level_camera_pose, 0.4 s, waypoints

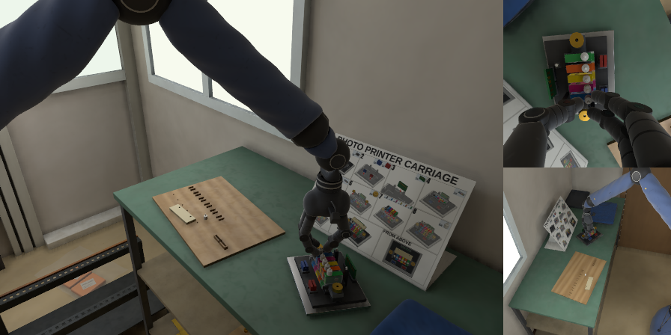R 175 638 767, -1 100 2, -100 -1 -1, 8, tips 0 -17 176, 15 16 179, -15 11 177. Base. Camera 736, 0 47 88, 100 1 0
R544659442499600502400499499008t500500500i500500500m500500500 B500500500

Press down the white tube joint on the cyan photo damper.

R544654442499600502400499499049t500481500i500519499m500524501
